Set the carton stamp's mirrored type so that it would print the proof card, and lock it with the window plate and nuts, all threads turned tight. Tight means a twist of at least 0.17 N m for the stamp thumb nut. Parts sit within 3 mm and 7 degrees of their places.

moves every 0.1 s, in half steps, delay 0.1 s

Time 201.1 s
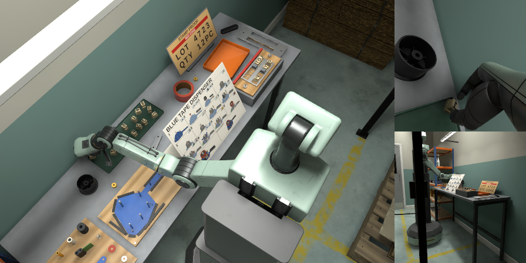C560 R374848430493595530401496490014t520533649i520579650m508552589r487549580e486799385

R500510502t500505500i501494500
R502508500i501494500
Rt500505500
Rt500503499i500496499
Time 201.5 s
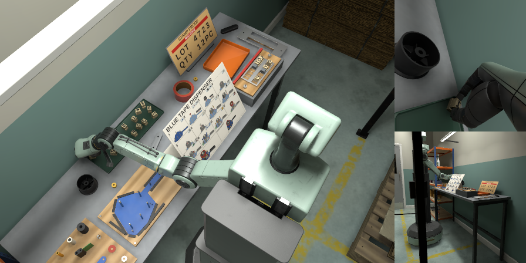C560 R374851430493595530401496490008t520536649i521575651m508552589r487549580e486799385

Rt501507498i501491497m500500497r500500497
Rt501511497i502487496m500500496
R500496500t501512496i502488496m500500496r500500496
R500474500t501513496i502487496m500500496r500500497
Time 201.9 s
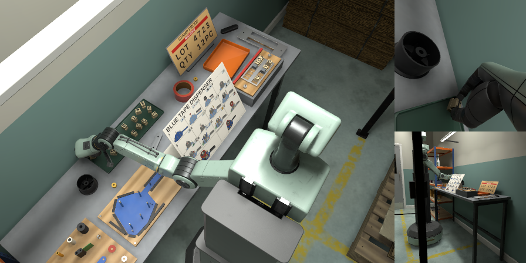C560 R374851430493595530401496490007t519537649i521573650m508552586r487549577e486800385

R500446500m500500496r500500497
R502412502m500500496r500500497
R504388504m500500496r500500497
R505376509500502500500m500500496r500501497
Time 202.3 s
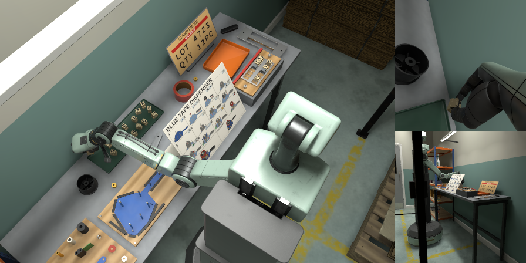C560 R375837430492595530401495490006t519537648i521573650m508552581r487549573e486799385

R511374513t502513497m500500496r500501497
R516372520
R521374526500504498500m500501498r500501498
R530380539500506498500
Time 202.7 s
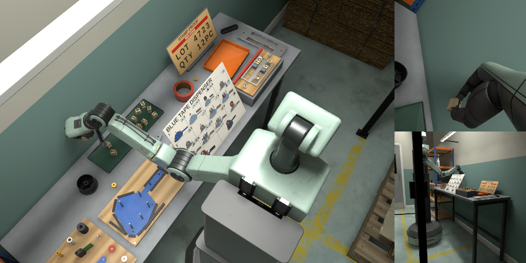C560 R377809434492595531401495491006t520537649i521573650m508553577r487550569e482793389

R539386550498506500500m500501499r499501498
R550400563498508500500
R561416575500510498500
R571438588500510498500
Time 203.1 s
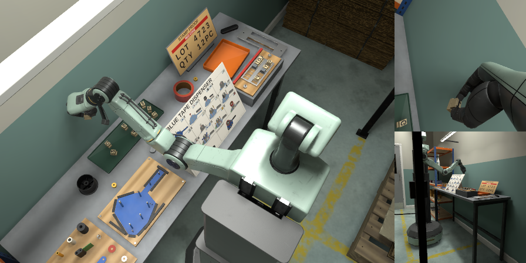C560 R385788444493595531400494495007t520537649i521573650m508554576r486551567e479784397

R577460594498510498500
R580482599498512498500
R580496599500512500500
R582506597500512500500
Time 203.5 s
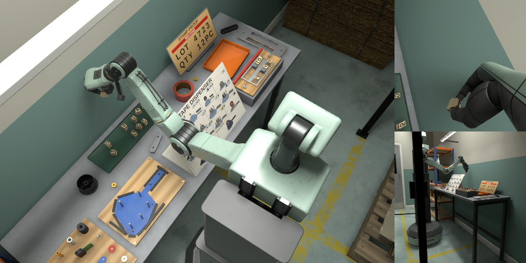C560 R402778464497595531400495504007t520537649i521573650m508554575r486551567e485780410

R587510593500512498500
R591512588500512498500
R596512584502512500500
R602510579502514500500
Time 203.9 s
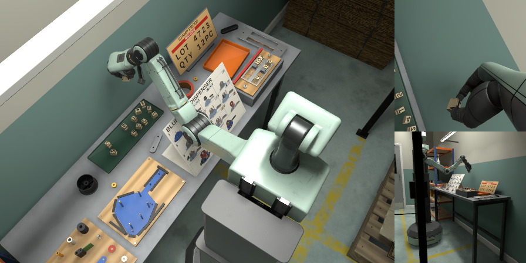C560 R423781488500595531401496514007t520537649i521573650m508554575r486551567e495781420

R605510573500514500500
R605512569500512500500
R608512565500512498500
R610512560500512498500
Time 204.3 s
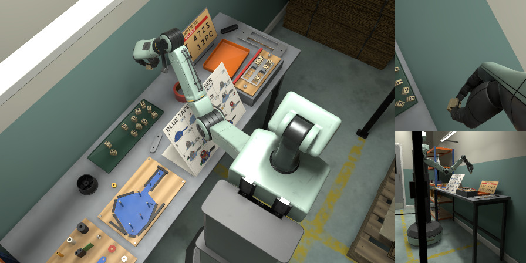C560 R447783504502595531403495523007t520537649i521573650m508554575r486551567e508784427

R615512556500512500500
R617512554500512500500
R617510550500514498500
R618510544500514498500
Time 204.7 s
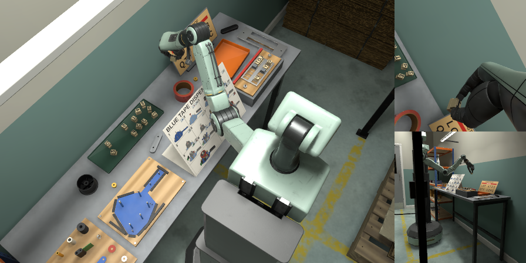C560 R472786517505595530405495532007t520537649i521573650m508554575r486551567e522786432

R618512540500512500500
R623512535500512500500
R626512529500512498500
R624512523500512498500
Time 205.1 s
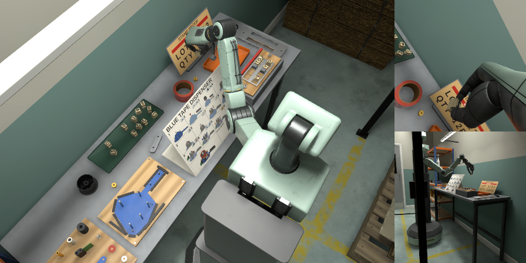C560 R499789526508595530409495541007t520537649i521573650m508554575r486551567e536788435

R625510519500514500500
R625510513500514500500
R626514507498512498500
R626520503498512498500
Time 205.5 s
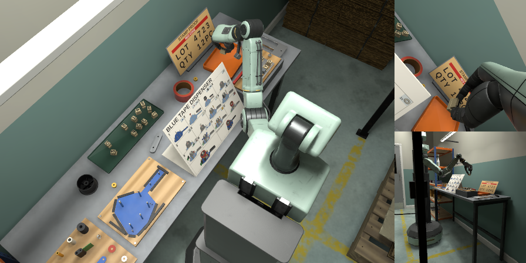C560 R527791530511595529413495550007t520537649i521573650m508554575r486551567e550791436

R626524503500512500500
R620536502500512500500
R612552502500512498500
R600574502500510498500
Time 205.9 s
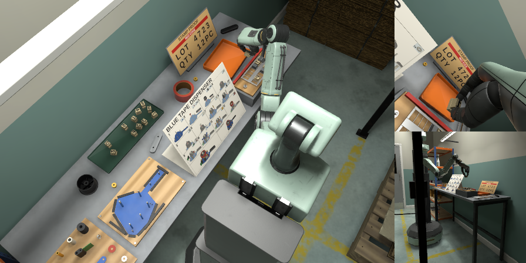C560 R555798530514595527418495557007t520537649i521573650m508554575r486551567e564793433

R582590501500510500500
R556604500
R532604499500504498500
R514586499
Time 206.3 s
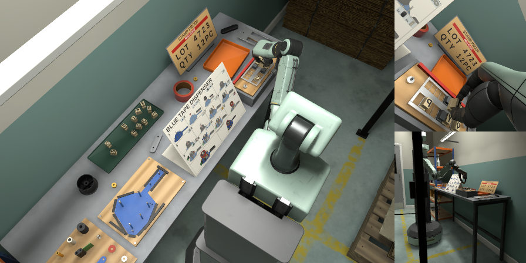C560 R571819531515595526422495562007t520537649i521573650m508554575r486551567e571800426

R502560500
R498530500
hold
hold
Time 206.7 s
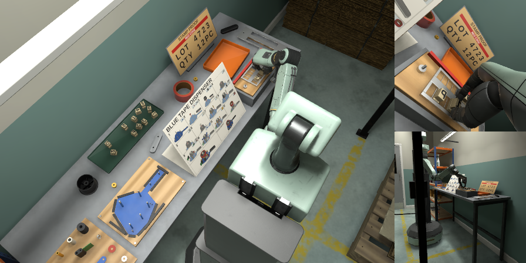C560 R572830531516595526422496563007t520537649i521573650m508554575r486551567e571804422

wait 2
R498500500
R496500500
hold
R500502500
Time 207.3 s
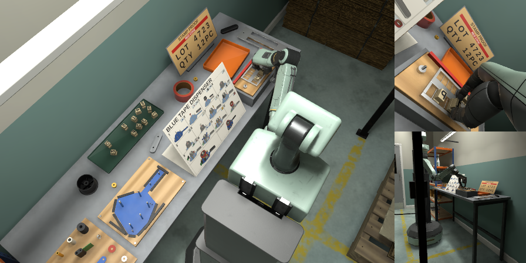C560 R572830531516595526422496563007t520537649i521573650m508554575r486551567e571804422

R500506500
R500510500
R500510500
R500510498
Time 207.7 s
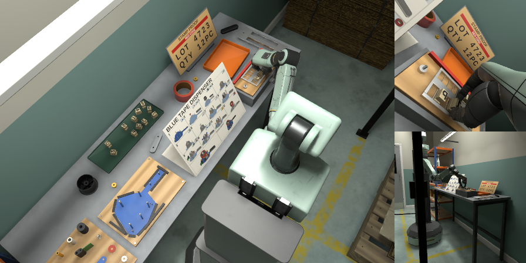C560 R572831531516595526422496563007t520537649i521573650m508554575r486551567e571805422

R500508498
R500506500
hold
hold
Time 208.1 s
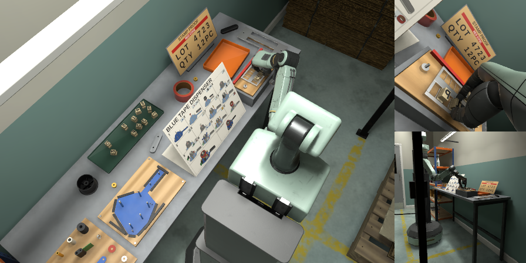C560 R572833531516595526422496563007t520537649i521573650m508554575r486551567e571805421

Rt502510497i501491497
Rt501503499i500497499
Rt500499500i500501500
hold
Rt500499500
Ri500501500
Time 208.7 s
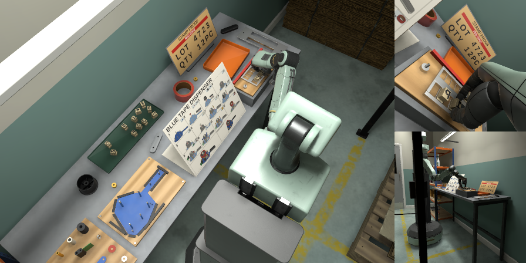C560 R572833531516595526422496563010t519535649i521575650m508554575r486551567e571805421

Rt501497500i500503500
Rt501496500i500504500
Rt500498500m500500502r500499502
Ri499501500m500499507r500499506
Rr501497508
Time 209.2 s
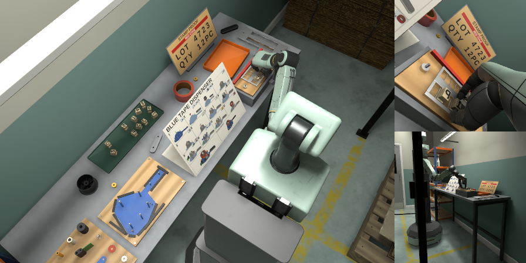C560 R572833531516595526422496563015t520532649i521579650m508554576r486551568e571805421

R500492500t500501500r501498508
R500484500m500498505r500499506
R500478500m500498505r500500504
R500472500t500502500i500498500m499501506
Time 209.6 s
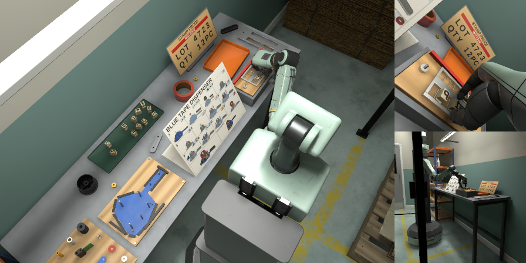C560 R572831531516595526422496563014t520533649i520579650m508552583r487548578e571805421

R500458500t500503499i501496499
R500440500t500507498i501492498m500501500r500501498
R494410499t499500500i499500500m500500501r500500501
R488388497i499503501r500500501
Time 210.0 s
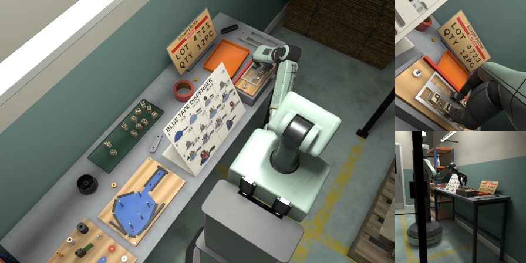C560 R572824531516595526422496563010t520536648i521576650m508553589r487548579e571802424

R479376494500504502500t500497501
R467376491498506502500
R449382487496506502500
R431390483496510502500
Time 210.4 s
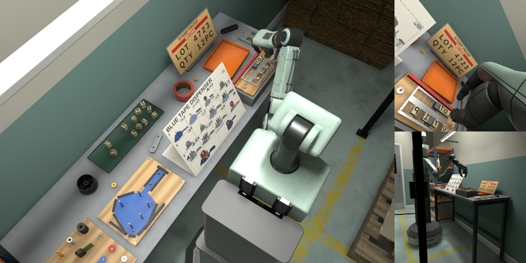C560 R567796529516595526424495564011t519535648i521577650m508552589r487548580e571794432

R412412477496514502500
R394434473496516504500
R383460470496518504500
R377484467496518504500
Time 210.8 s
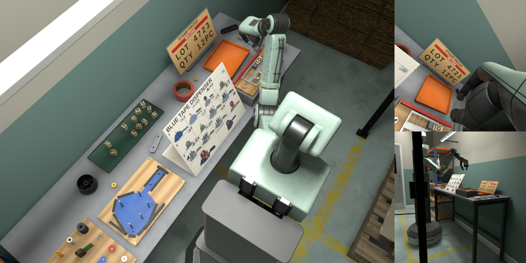C560 R549776524517596522431495572011t520535648i521577650m508552590r487548580e560787438

R375506465496518504500
R377522465495518506500
R381532466495518506500
R383540466496518504500
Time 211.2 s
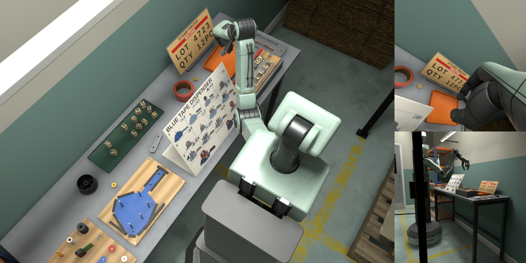C560 R521776516516597517442496581011t520535648i521577650m508552590r487548580e541790435

R383544462498518504500
R386544456497518506500
R389544450497518506500
R391544446498518504500
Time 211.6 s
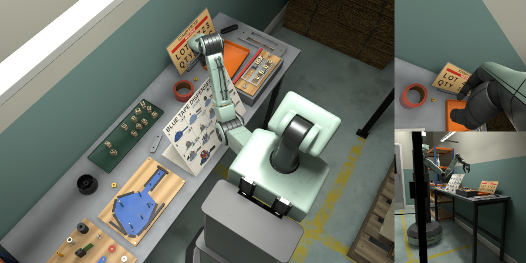C560 R495786507515598512454496589011t520535648i521577650m508552590r487548580e525796426

R394544441498518504500
R394544439497518506500
R396546435497516506500
R398544433499516506500
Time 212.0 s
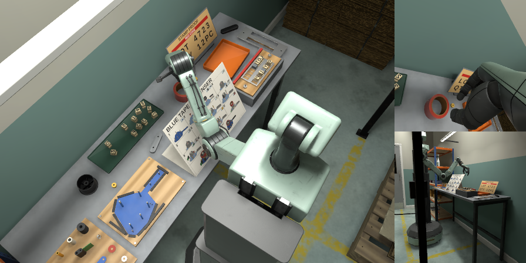C560 R471796494512599508468497595011t520535648i521577650m508552590r487548580e512801414

R401544429499518506500
R403544428497518506500
R405544426497518506500
R405544424499518506500
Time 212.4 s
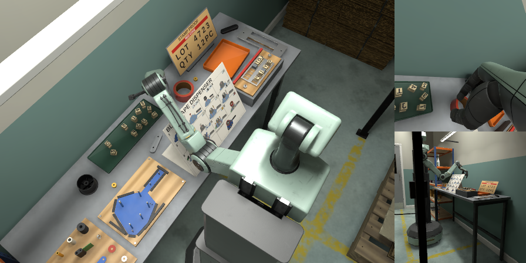C560 R449806478509599505481497598011t520535648i521577650m508552590r487548580e502804401

R406544422499518506500
R408544420499516506500
R410544420499516506500
R412548420499518506500
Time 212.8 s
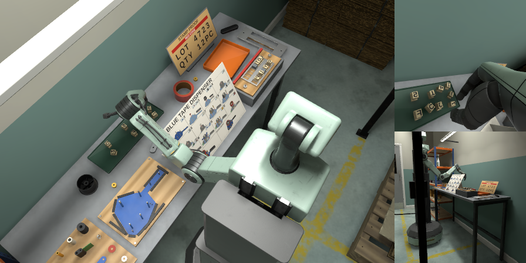C560 R428816460506600503495497600011t520535648i521577650m508552590r487548580e493803390

R414554423499518506500
R415562425499516506500
R424570434499514506500
R440578443500510504500
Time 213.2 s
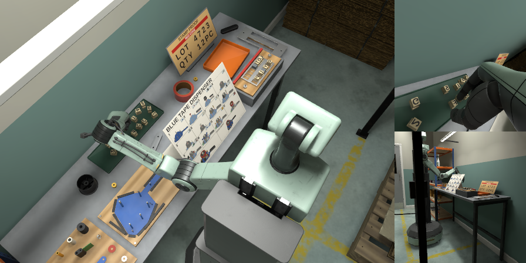C560 R408828443502600502509497600011t520535648i521577650m508552590r487548580e484799381

R463568466500506504500
R485552486
R496528496
R500508500500500502500
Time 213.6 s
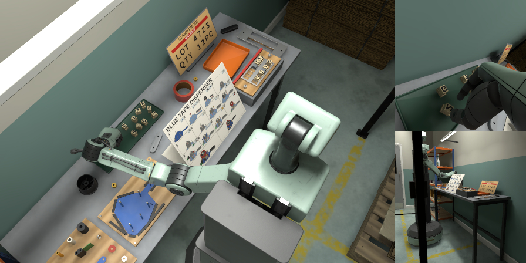C560 R399842435501600503515497599011t520535648i521577650m508552590r487548580e480796377

hold
hold
R500508502
R498516502
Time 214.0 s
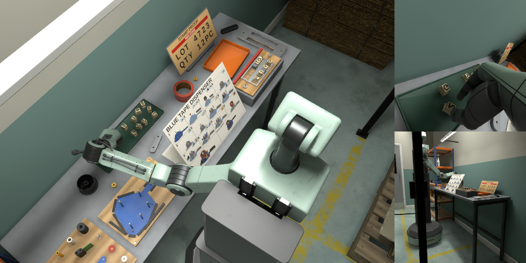C560 R399844434500600502515498599011t520535648i521577650m508552590r487548580e480797377

R496518502
R496518502
R500518500
R500516500t500501500i500498500
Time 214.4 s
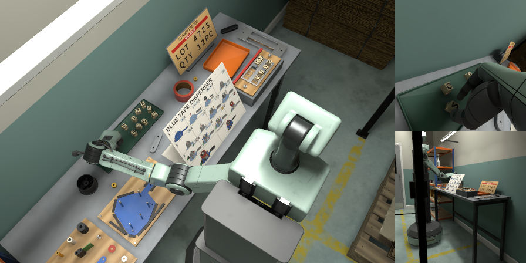C560 R398847435500600502515498599011t520535648i521577650m508552590r487548580e480796377

R500512500t500505500i501495500
R500508500i501494500
Rt500504500i501495500
Rt500499500i500499500
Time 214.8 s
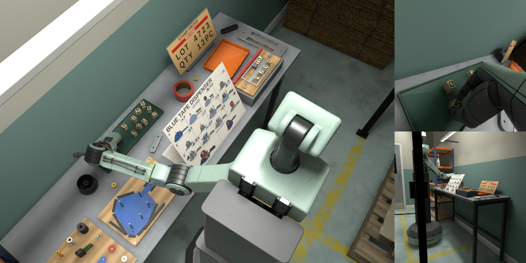C560 R398851435500600502515498599005t520538649i521573650m508552590r487548580e480796377

Rt500504499i500494498m500500499r500500499
Rt501509497i501490496m500500496r500500496
R500498500t501513496i502488496
R500478500m500500496r500500496
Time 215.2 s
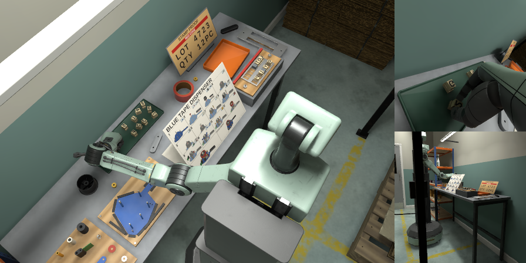C560 R398851435500600502515498599004t520539648i521571650m508552588r487548578e480796377

R502460500m500500496r500500497
R502464498500492498500m500500496r500500497
R504478498500478498500m500500496r500501497
R506488499500460500500
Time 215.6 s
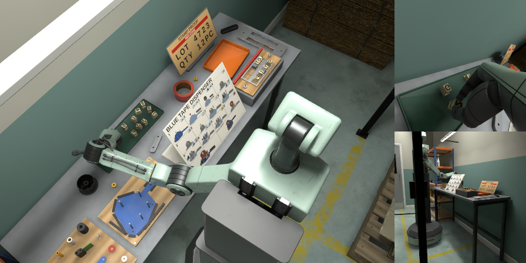C560 R398844435501600502510497599003t520540648i521571650m508553582r487549573e480797377

R508496499500446500500m500500496r500501497
R510498497502434502500
R510498497502428502500m500500497r500501497
R510498497500430502500m500501498
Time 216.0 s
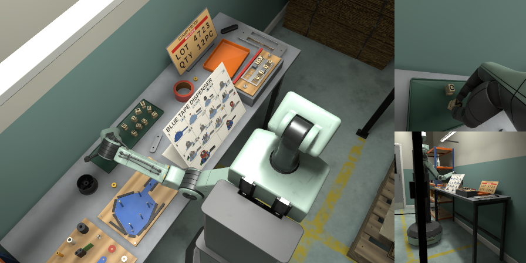C560 R400843434499600503466497594003t519540648i522571650m508553578r487550570e491807376

R510498499500432502500
R508500499500432502500m500501499r500501499
R508502499500438502500
R506506499500454504500
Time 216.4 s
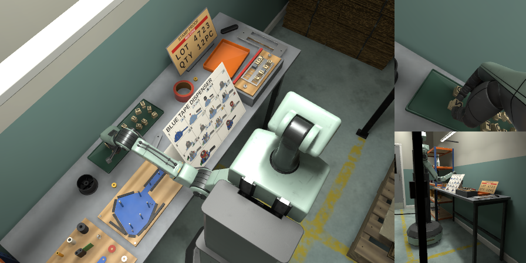C560 R402843434497600503424496565004t519540648i522571650m508554576r487551568e502814379

R504514498498472502500
R502528500498486500500
R500536500
R500528500
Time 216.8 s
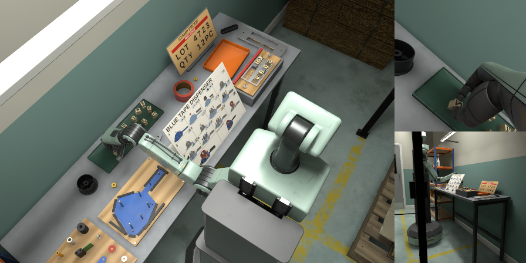C560 R403846433496600502413496549004t519540648i522571650m508554576r487551567e505815381

hold
hold
hold
R500502498
R500506498500500502500
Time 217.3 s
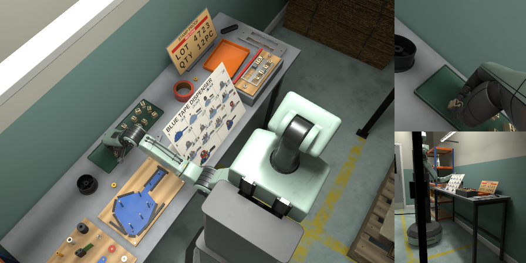C560 R403850433496600502413496549004t519540648i522571650m508554576r487551567e506816381

R500508498
Rt501509498i501491498
Rt500503499i500497499
Rt500499500i500500499
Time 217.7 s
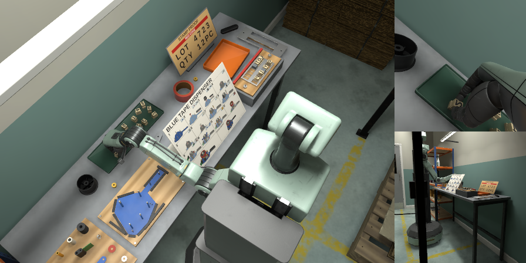C560 R403851433495600502413495549004t519540648i521571650m508554576r487551567e507816381

Ri500501500
Ri500501500
Rt500499500i500501500
Rt500498500i500501500
